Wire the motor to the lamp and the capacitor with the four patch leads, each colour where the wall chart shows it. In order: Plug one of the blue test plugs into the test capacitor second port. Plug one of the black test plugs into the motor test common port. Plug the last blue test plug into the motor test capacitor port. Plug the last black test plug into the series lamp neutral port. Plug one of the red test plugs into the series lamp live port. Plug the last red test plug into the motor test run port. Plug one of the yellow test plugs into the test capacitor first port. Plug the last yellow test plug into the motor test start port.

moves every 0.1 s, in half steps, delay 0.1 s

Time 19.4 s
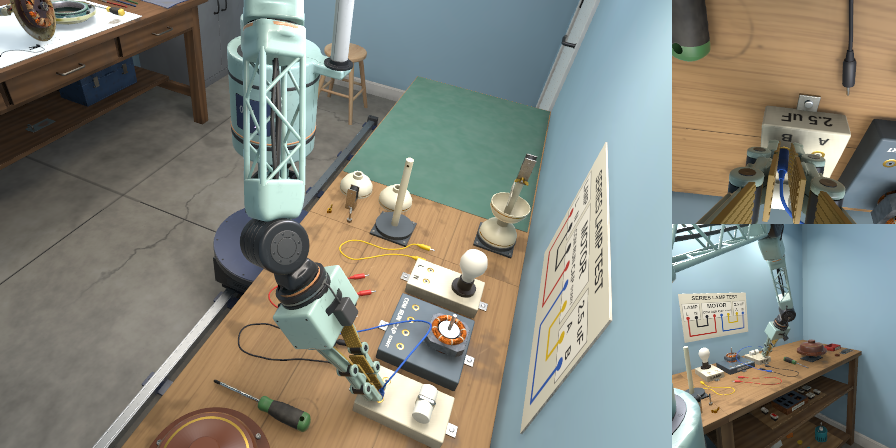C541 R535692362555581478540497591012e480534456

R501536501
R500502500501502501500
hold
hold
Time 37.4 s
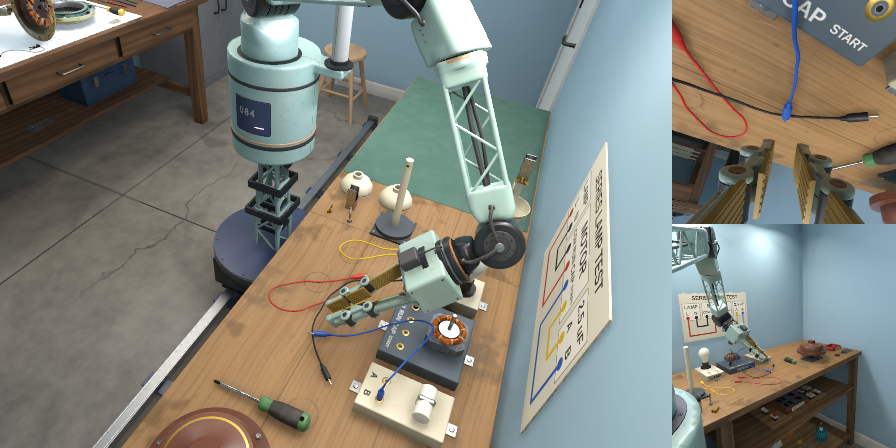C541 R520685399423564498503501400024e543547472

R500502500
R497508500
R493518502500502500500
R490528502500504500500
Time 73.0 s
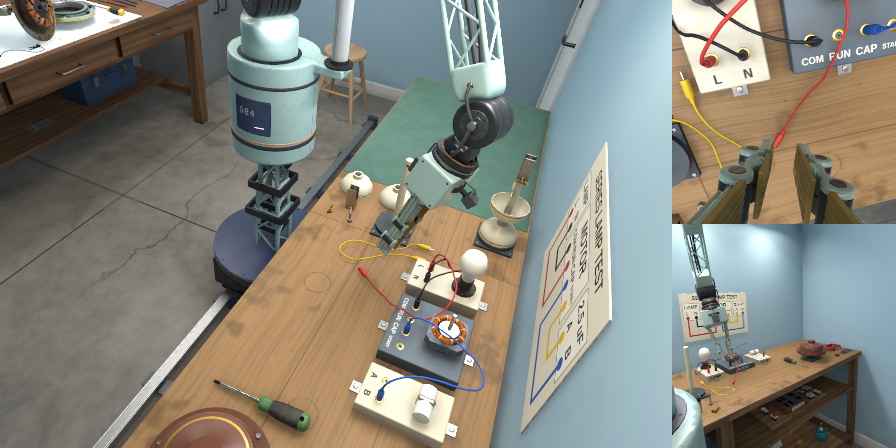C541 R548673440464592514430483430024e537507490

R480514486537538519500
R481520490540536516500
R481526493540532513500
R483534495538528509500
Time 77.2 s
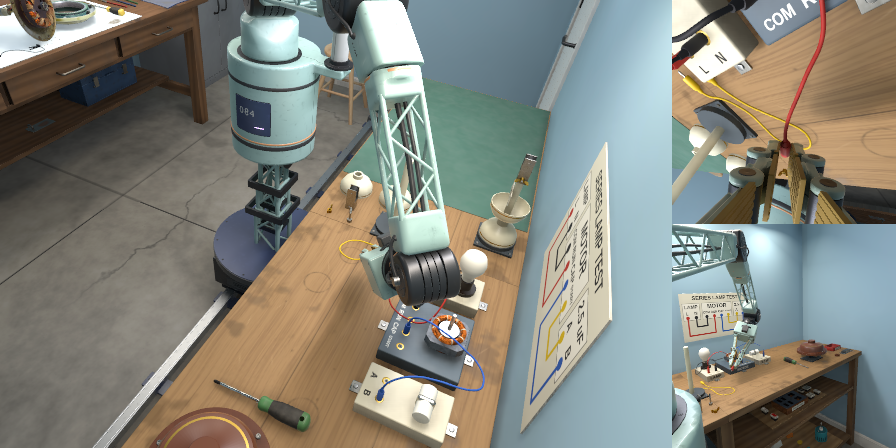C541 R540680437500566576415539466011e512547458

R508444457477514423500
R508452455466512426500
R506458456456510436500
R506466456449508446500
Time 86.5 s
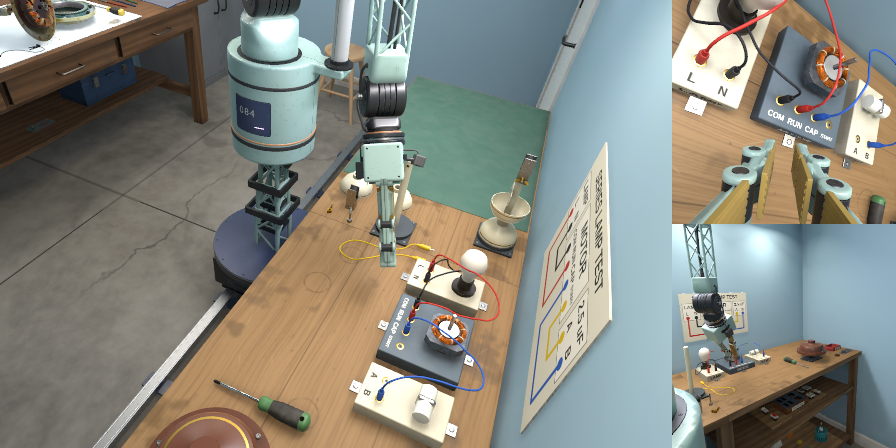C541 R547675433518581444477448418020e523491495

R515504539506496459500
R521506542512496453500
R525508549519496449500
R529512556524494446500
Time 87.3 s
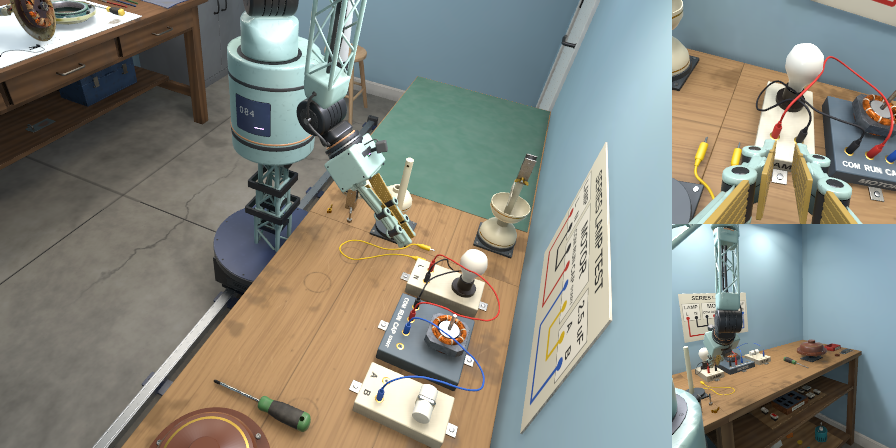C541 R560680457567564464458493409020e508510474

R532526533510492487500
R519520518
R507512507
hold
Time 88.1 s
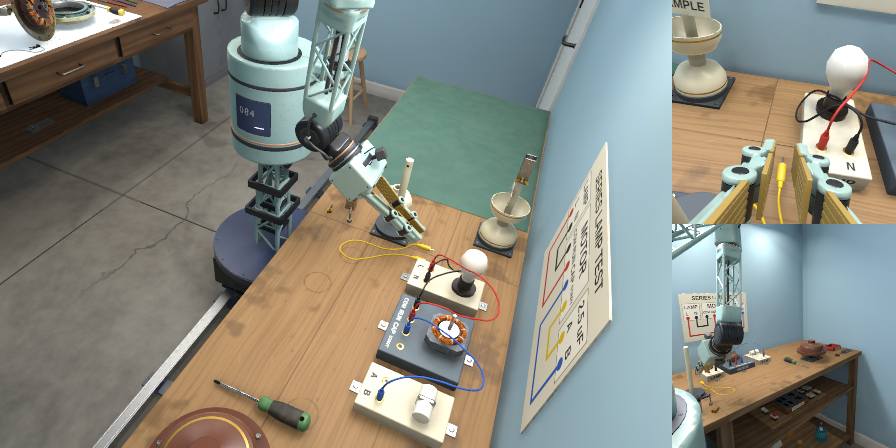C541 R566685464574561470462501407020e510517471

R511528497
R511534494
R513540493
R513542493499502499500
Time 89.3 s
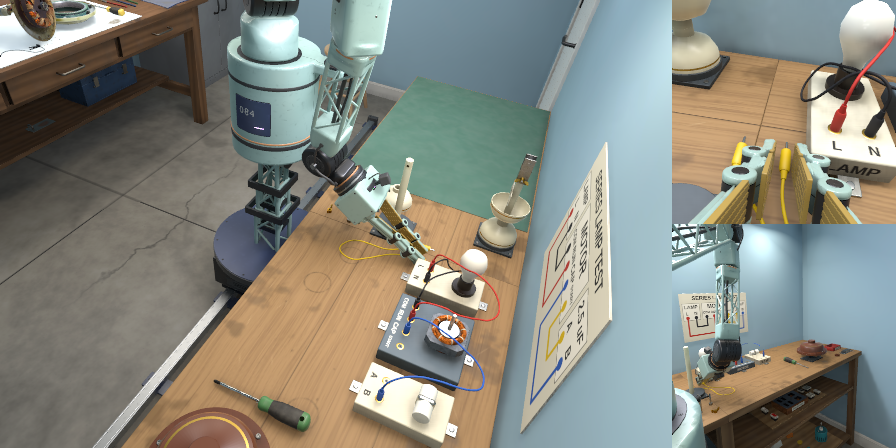C541 R571701462574560470462501408020e518534465

R500500500500500500480
hold
hold
hold
hold
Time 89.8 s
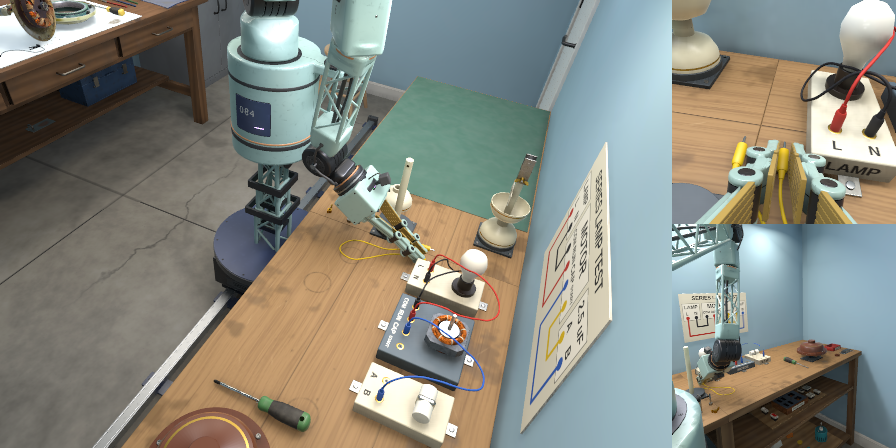C541 R571701462574560470462501408012e518534465

hold
R500498500
R497486500499502501500
R493472502500504503500
R486456500502506504500
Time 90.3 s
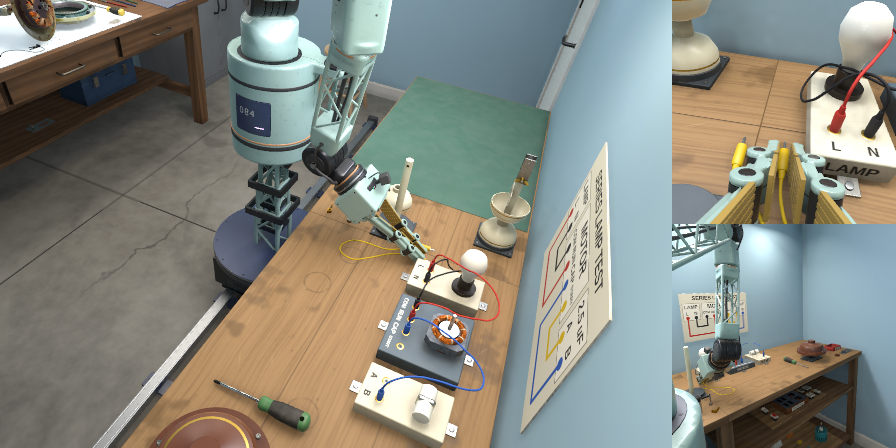C541 R571699462573560469461500408011e517531466

R476444496502510504500
R461434485504516507500
R446430473507526510500
R431436459512536511500
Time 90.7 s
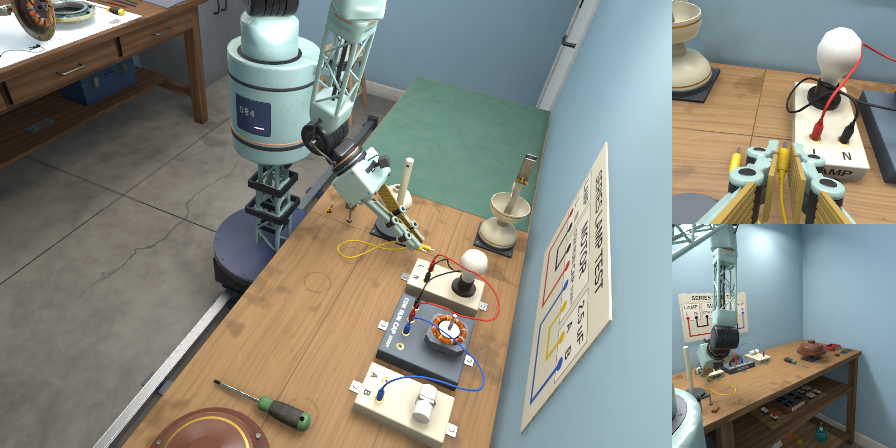C541 R565688461569563464454500411011e515518471

R420446448513544512500
R411458440514550511500
R407468436514554511500
R405478434516558510500
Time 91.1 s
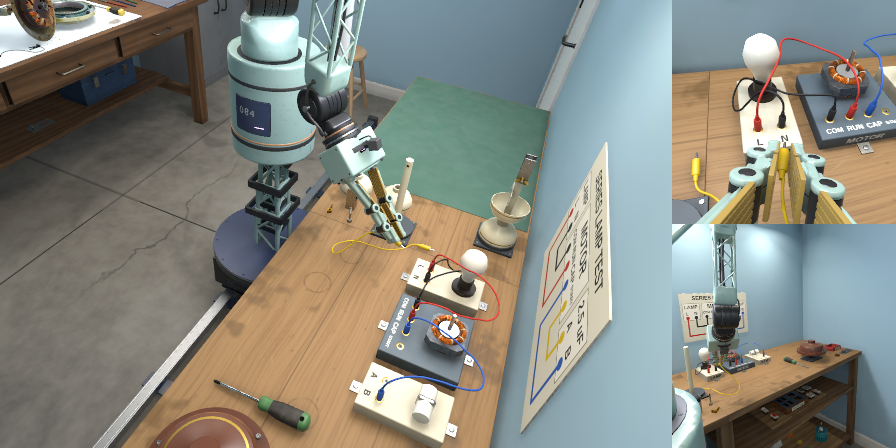C541 R546675449550572452427506432011e505494484

R407484436516560507500
R405488434516562504500
R405490434516564501500
R405494437515568495500
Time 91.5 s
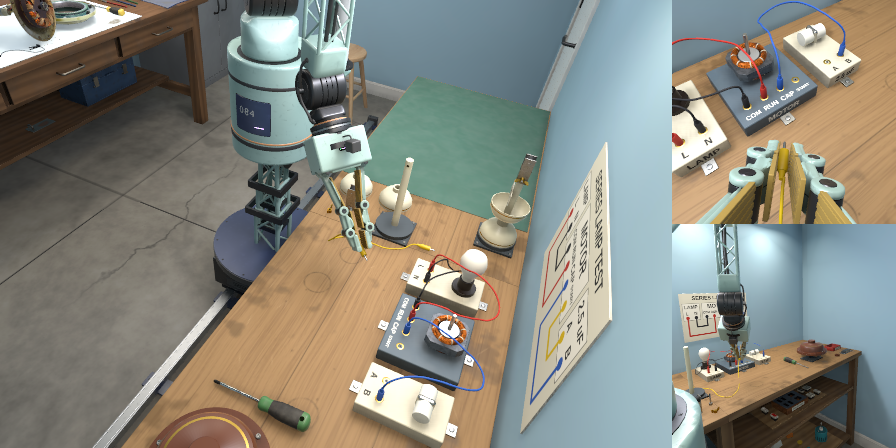C541 R528672437530578446407511465011e501487489

R405496437515570493500
R405498437515572490500
R408500437515574484500
R412502438515576478500
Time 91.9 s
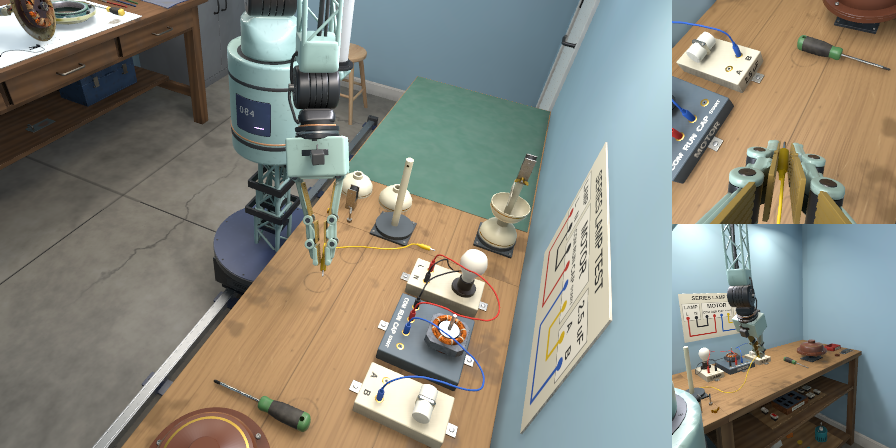C541 R505671421507585448405522522011e492483490

R418504438515574476500
R425504434515566476500
R431504431516556474500
R455504437515540476500
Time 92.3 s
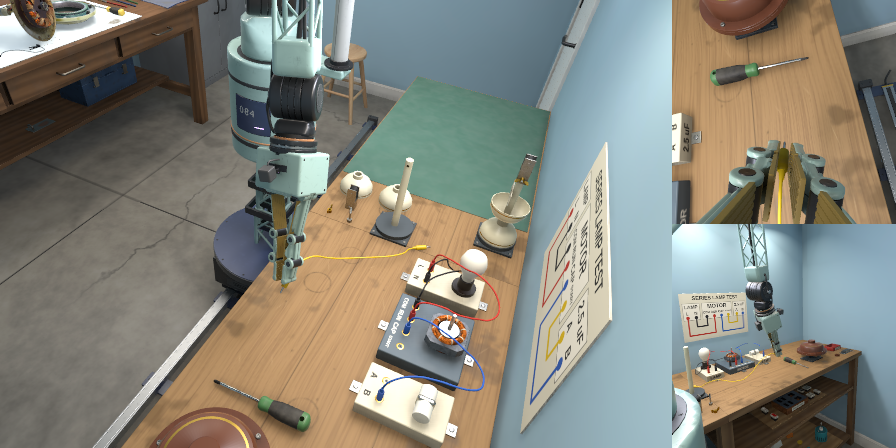C541 R488671408499591458435531569011e480485486

R486502448509522479500
R502496452507514484500
R510498455511516483500
R544494440516530469500
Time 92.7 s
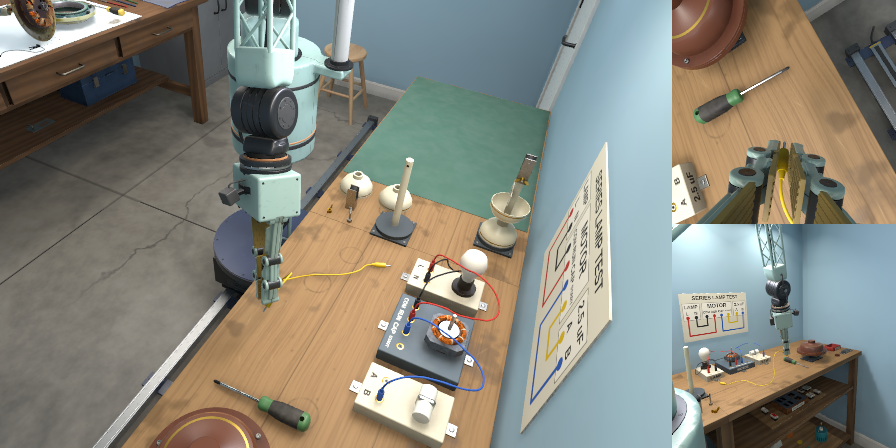C541 R484672397506594466453533582011e473490481

R577500440522542457500
R599500440520546450500
R609500450519546449500
R612504458517540450500
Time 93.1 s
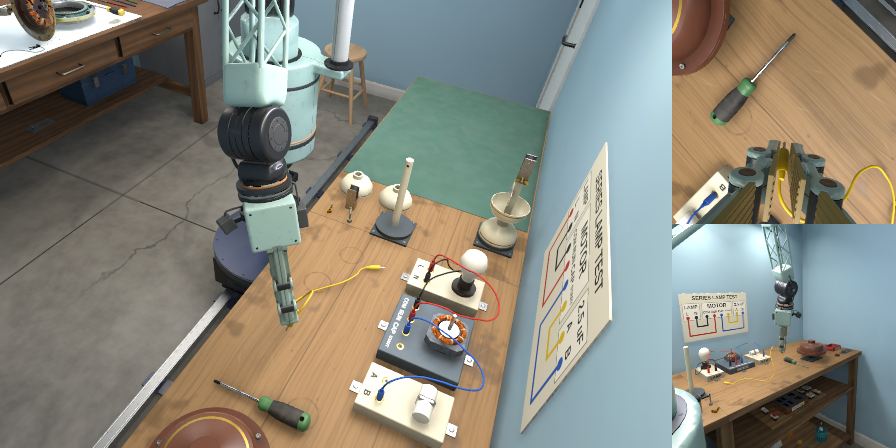C541 R500672385525594478491525596011e474500474

R612510461516534454500
R609520461516528457500
R605526462515522461500
R590532467511516469500
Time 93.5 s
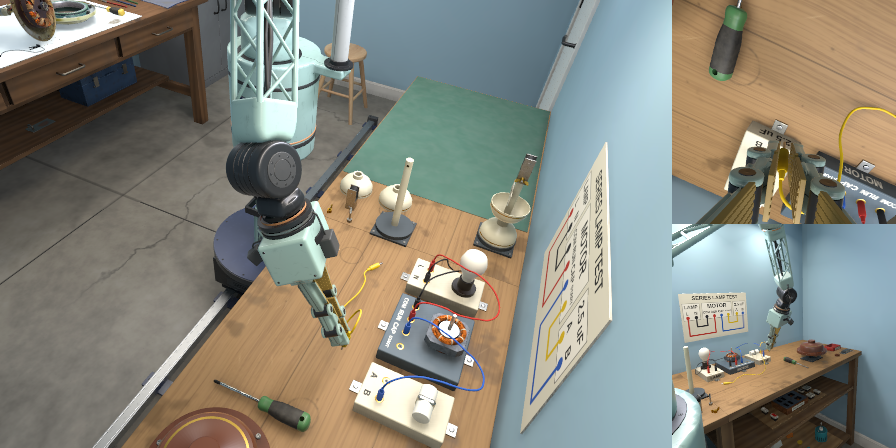C541 R524675377546587483520509598011e478513466

R573536473505512477500
R551536482501508484500
R532530489500504492500
R514516494
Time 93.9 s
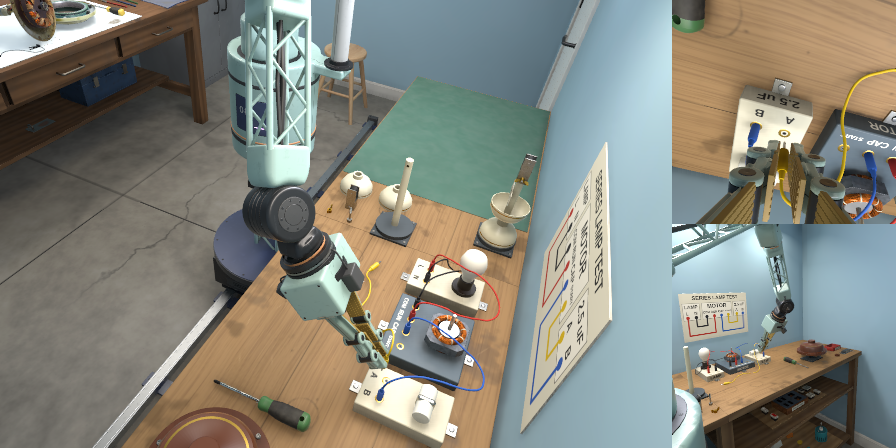C541 R537682372556581484527501596011e481522461

hold
hold
hold
hold
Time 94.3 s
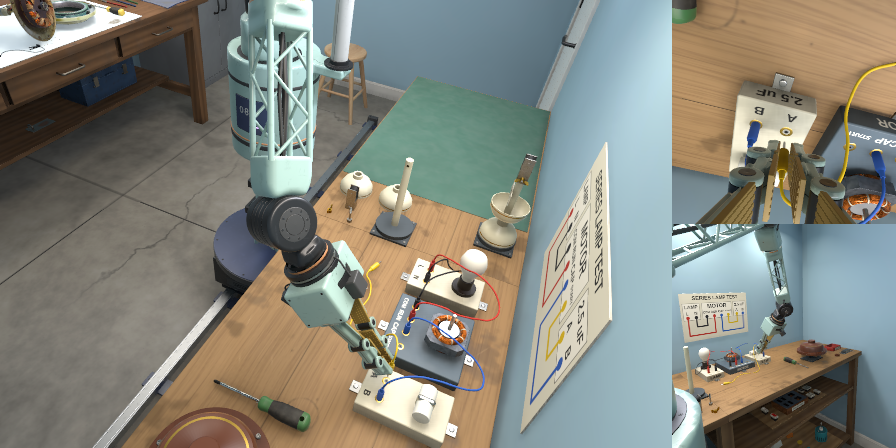C541 R539684371557580483528501596011e482525460

hold
R500504500
R501508501
R501512501
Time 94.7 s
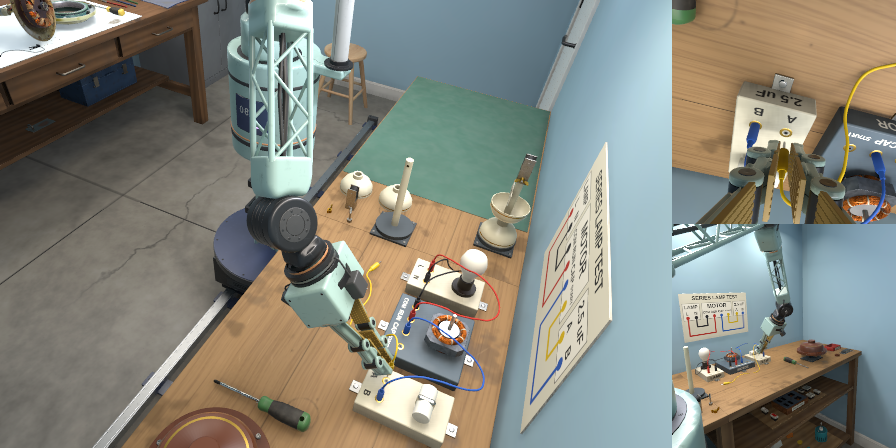C541 R539684371557580483528501596011e482525460

R500512500
R500512500
R500510500
R500510500
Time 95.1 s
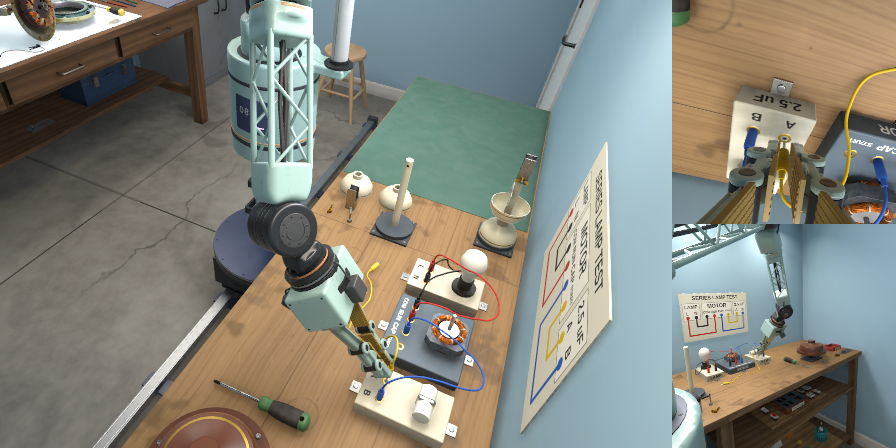C541 R539687371557580483528501596011e482527459

R500512500
R500514500
R500512500
R499512501
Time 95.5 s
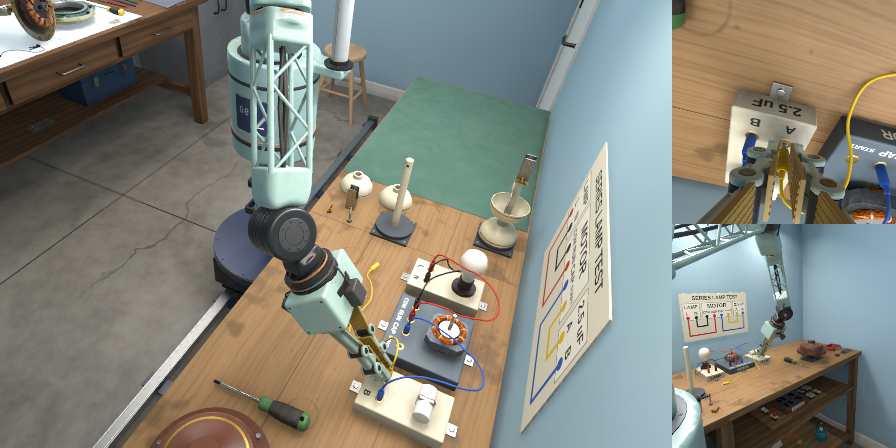C541 R539689371557580483528501596011e482529458

R500516500
R500518500
R500518500
R500522500
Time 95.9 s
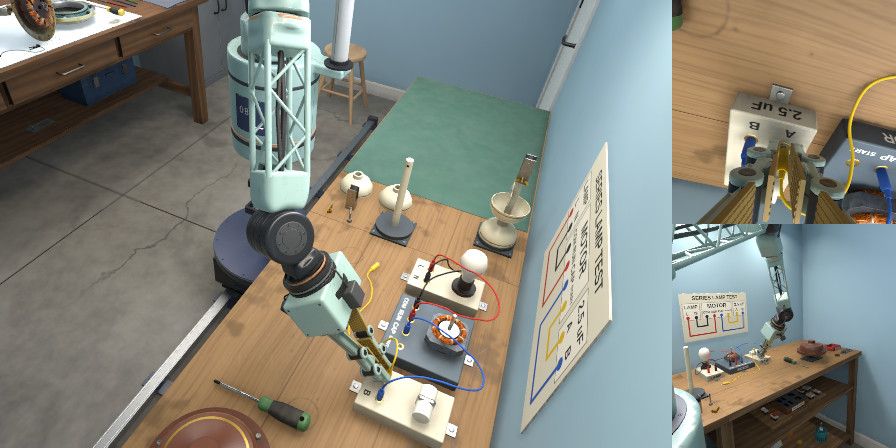C541 R539690371558579483528501596011e481530457

R501526501
R501530501
R501528501
R501530501
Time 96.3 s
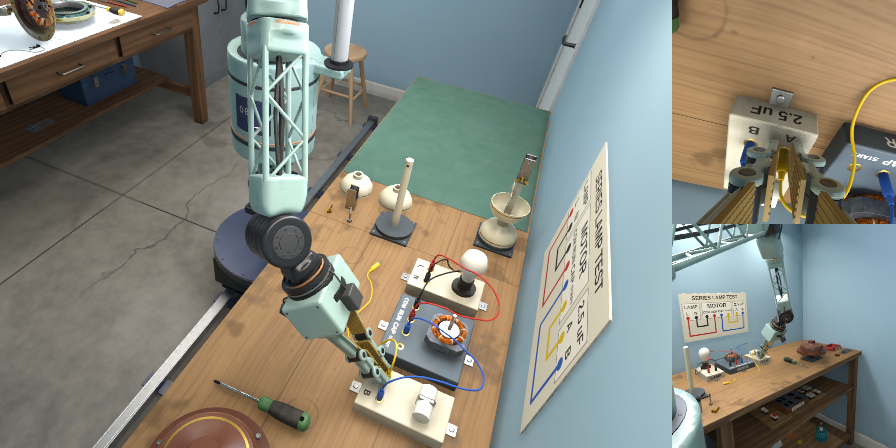C541 R539692371559579482528501596011e481531457

R501534501
R500502500499500501500
R501502501500500503500
hold
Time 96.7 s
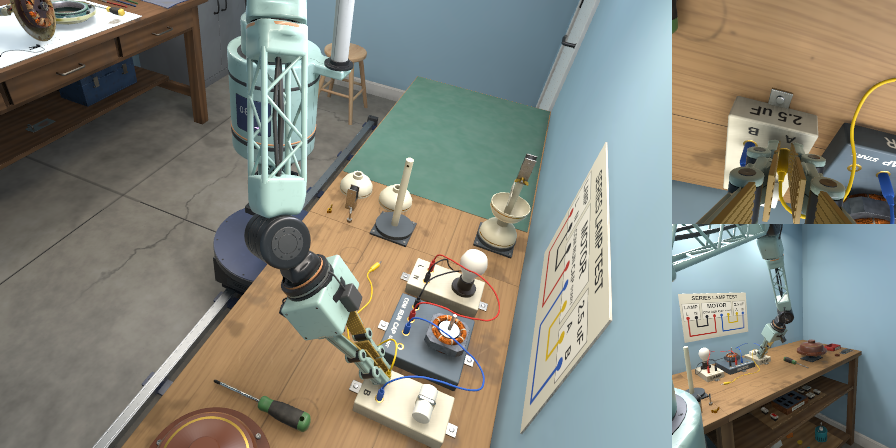C541 R539692371558580483528500596011e481531457

hold
hold
hold
R501508501500500503500
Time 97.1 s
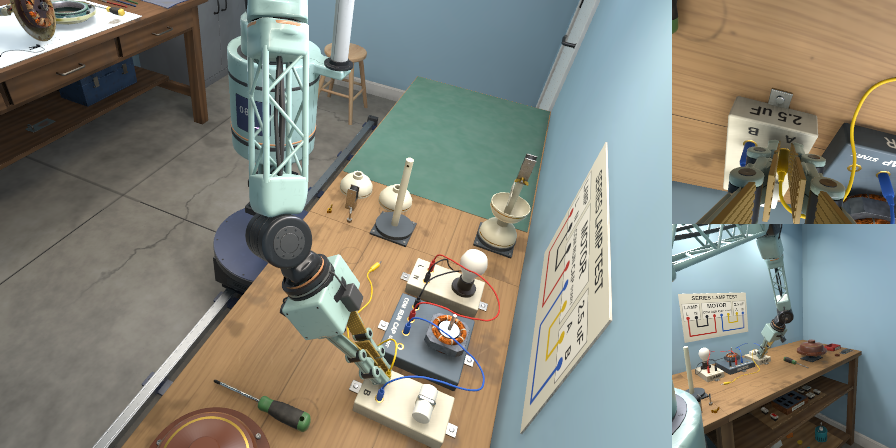C541 R539692371558579483528501596011e481531457

R501510501500500503500
R501512501
hold
hold
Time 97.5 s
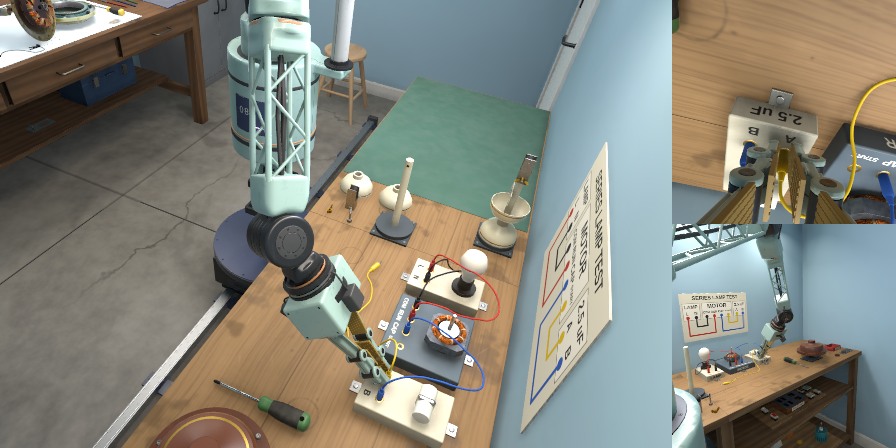C541 R539692371558580483528501596011e482531457

R500506503501500501513
R500500503
R497498503
hold
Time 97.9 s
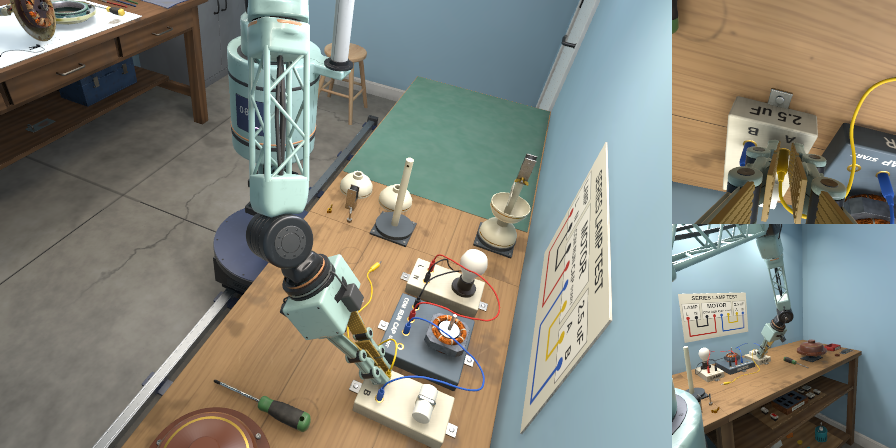C541 R539692371558580483528500596024e481531457

R499500501
R497500500
R493496502
R487488505500498500500
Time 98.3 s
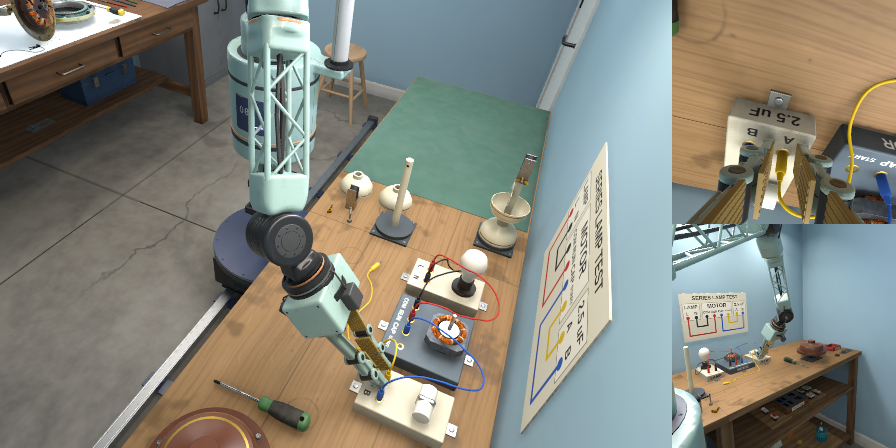C541 R538692371557580483528500596024e481530457

R478470512500494500500
R469454520499490499500
R468446545500478494500
R473450568501466490500
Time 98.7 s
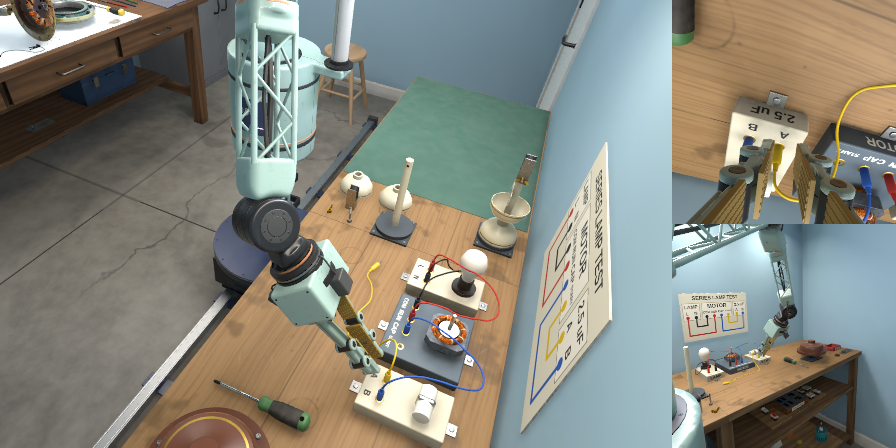C541 R532683377560579487520502598024e476523460

R486464592503456489500
R498476609504450487500
R507486617505448486500
R511492619507448487500
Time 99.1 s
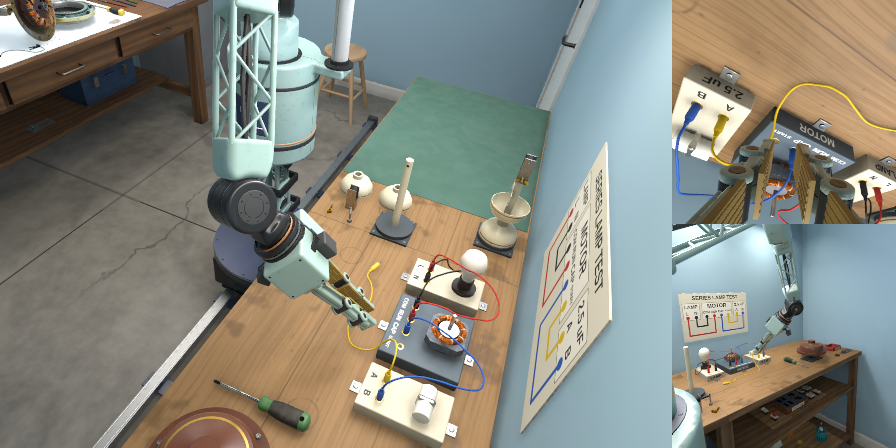C541 R531676399567574507487502599024e471519462

R515500620508450489500
R518504620510450487500
R521512620511450488500
R521518614513450490500
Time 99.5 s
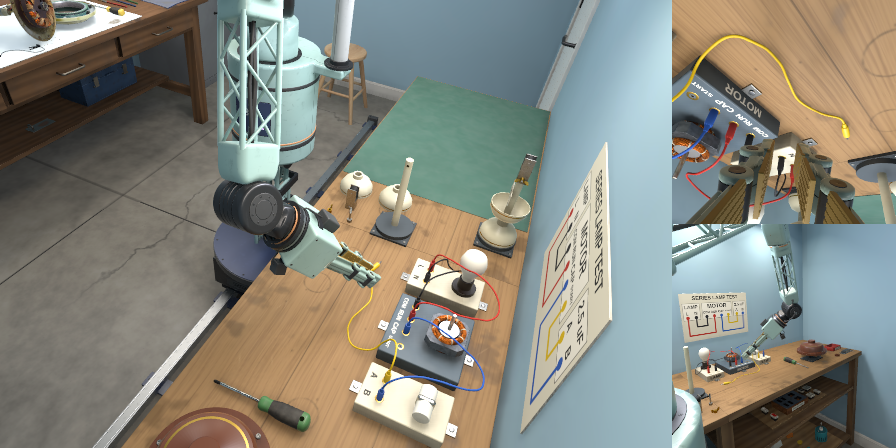C541 R534677425566568533454502589024e474521461

R521524600511454491500
R517530580511462491500
R515532556510470496500
R512530534507478496500
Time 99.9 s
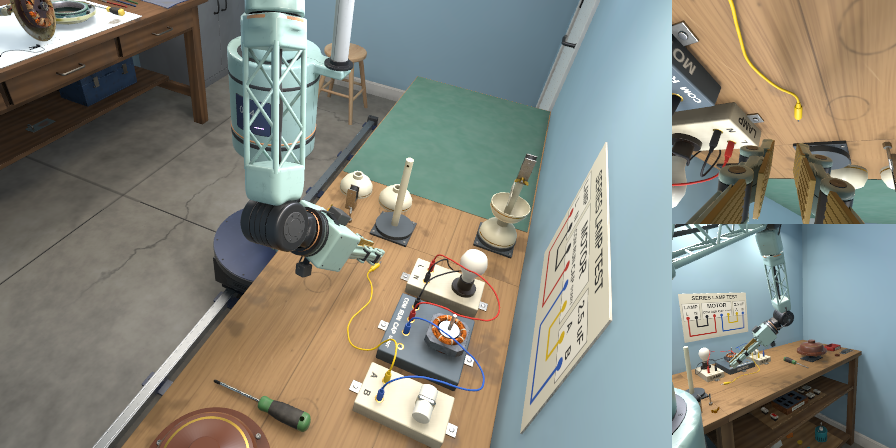C541 R538683442557562554432500573024e482529458

R507520515504488498500
hold
hold
hold
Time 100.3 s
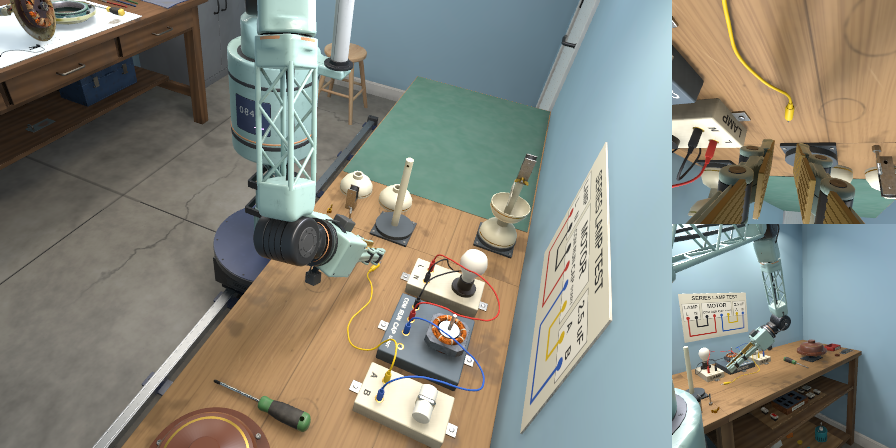C541 R539685444555561558428499569024e484533457

hold
R503508503
R506516506500498500500
R506526508501496499500
R507532510500496497500
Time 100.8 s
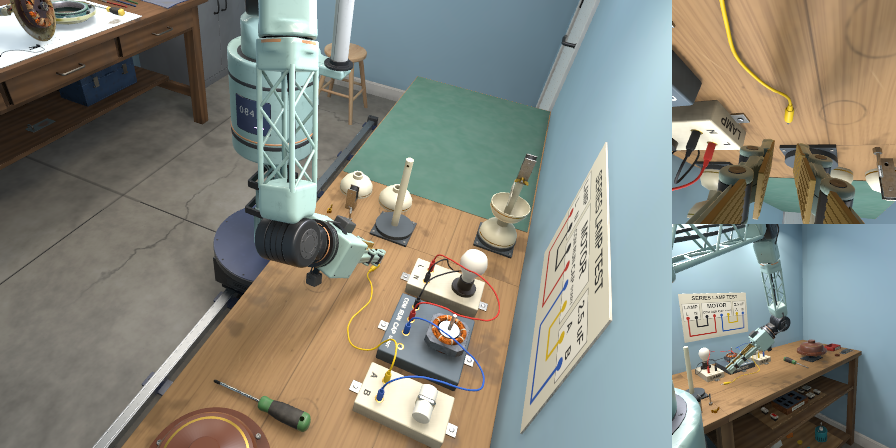C541 R540688445554561558427499568024e486536456

R509538508
R510540510500498500500
R506536508
R504532507499498501500
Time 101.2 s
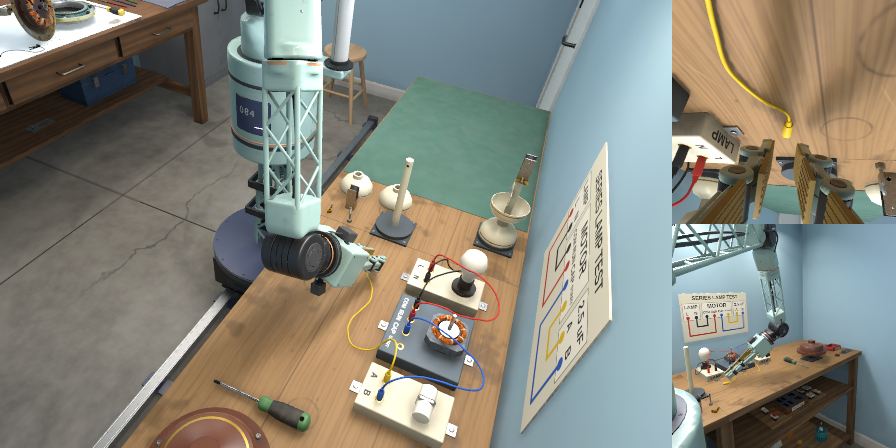C541 R542696447553560560425500567024e488543453

R502522504
R503516503
hold
hold
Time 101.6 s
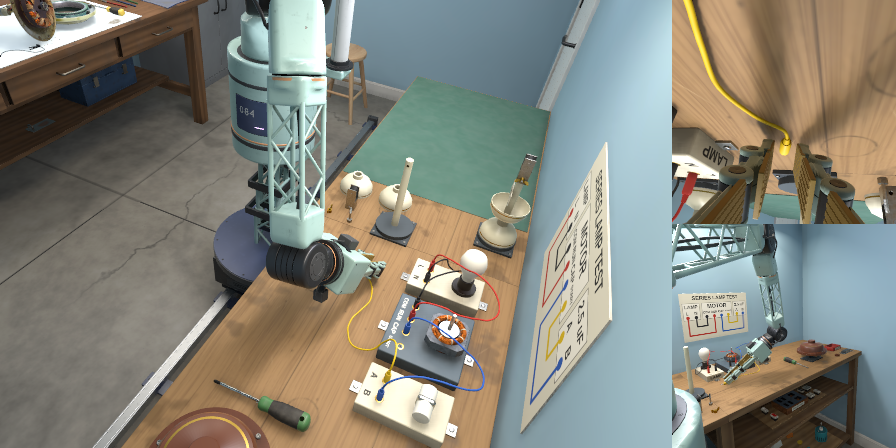C541 R542700448553560560425500566024e489546453

hold
hold
R500502500500500500476
hold
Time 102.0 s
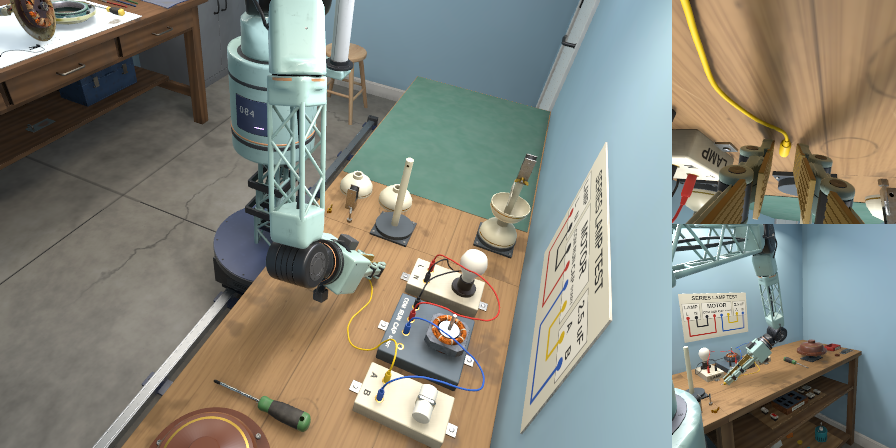C541 R542700448553560560425500566024e489546453

hold
hold
hold
hold
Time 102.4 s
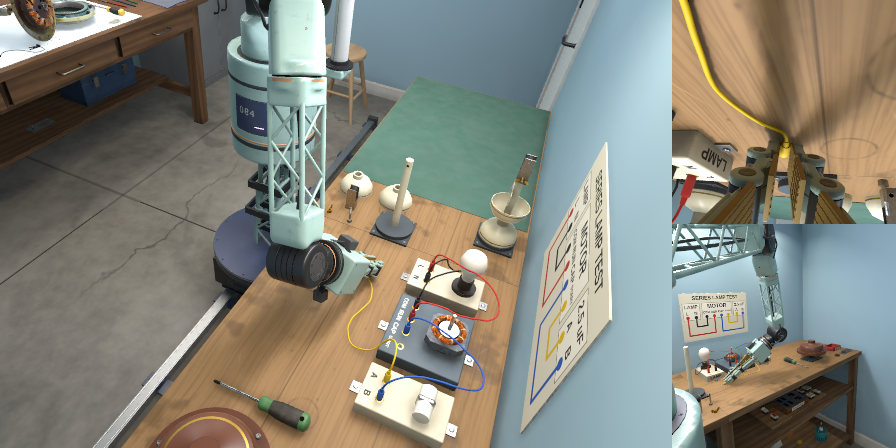C541 R542701448553560560425500566011e489546453

R501498499499500499500
R500486497496500496500
R498472496493498493500
R495458487484494488500
R497450477477490481500
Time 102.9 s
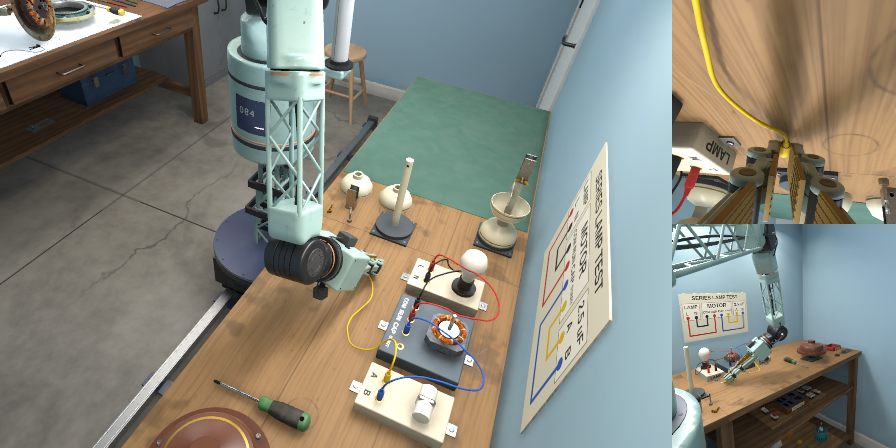C541 R542696447555561558425506565011e487540454

R494442466464486474500
R492442453454484467500
R490444446446482467500
R492450439441480469500
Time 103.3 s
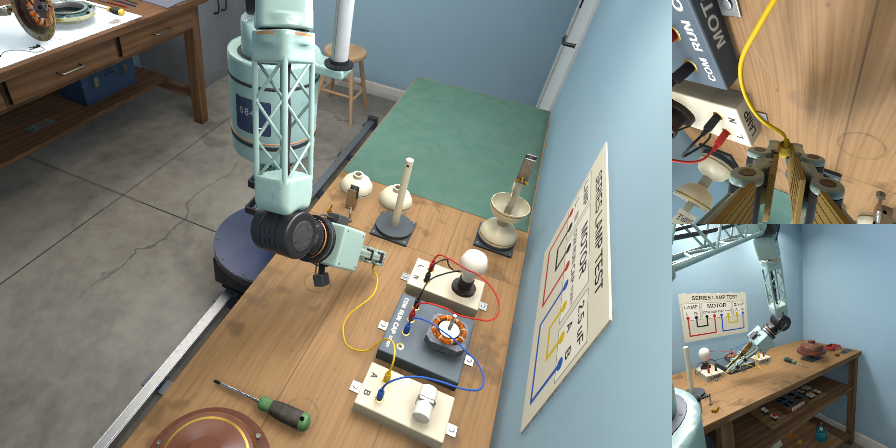C541 R541686440561564548422535553011e482529458

R492454439439476474500
R490458438436476477500
R492460439436476483500
R492464437435476487500
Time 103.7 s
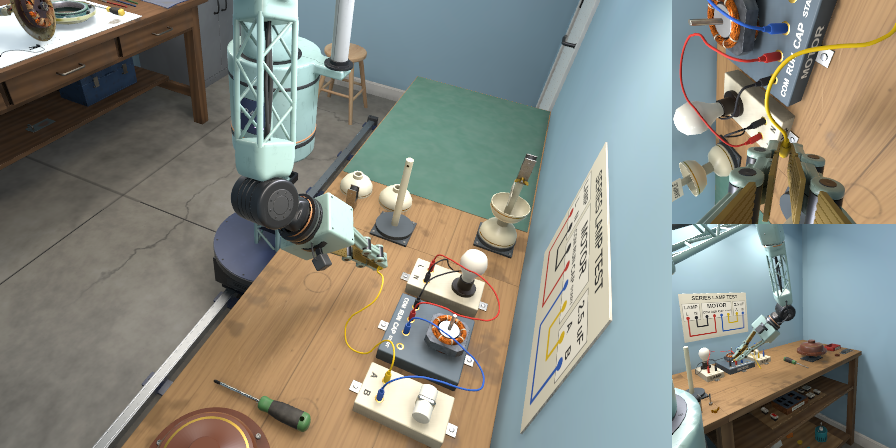C541 R539674425568568526428569509011e475514465

R494466436433472494500
R496468438432472499500
R497470439434472503500
R500474442435470507500
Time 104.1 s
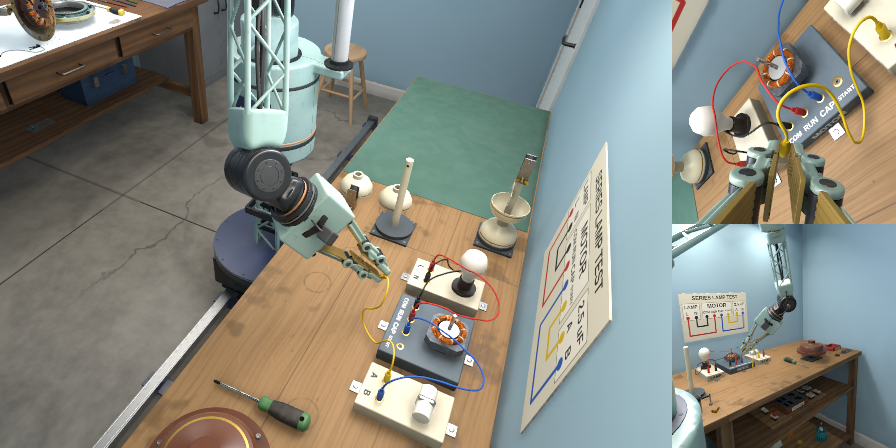C541 R537667411568573505435564460011e475504470

R504476443438470513500
R510482446442470517500
R517492450442468520500
R529516456448470520500
